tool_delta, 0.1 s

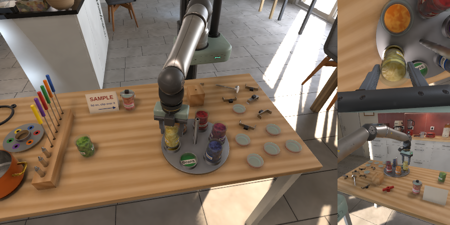R 2 563 475, 0 100 0, 98 0 -20, 57. Base. Camera 667, -1 70 71, 100 2 0

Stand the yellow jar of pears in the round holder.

R500500502500500500489 B500500500
